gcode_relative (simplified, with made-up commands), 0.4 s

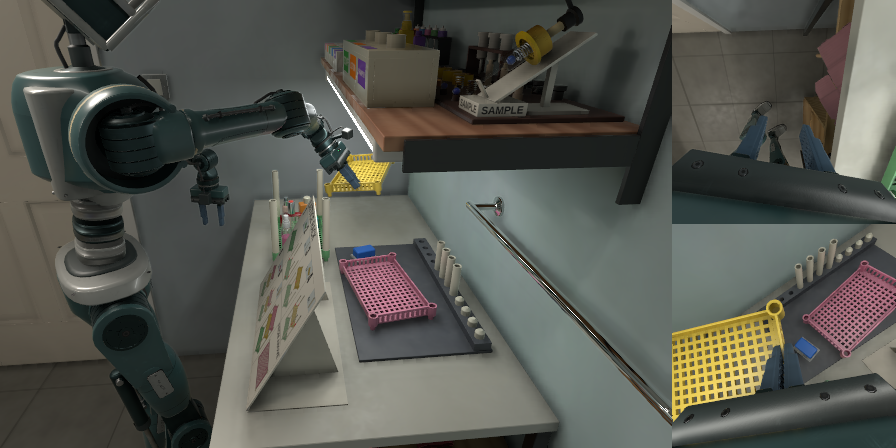R 644 -84 235, 43 -46 -77, -78 -62 -7, 3. L 331 270 62, 0 0 -100, 70 -71 0, 46. Base. Camera -89 -990 670, 53 73 -44, 81 -59 0

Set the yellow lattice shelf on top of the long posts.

T1 G91 G1 X-69.7 Y43.2 Z29.9 A0.1 B3.2 C11.9 S0.4
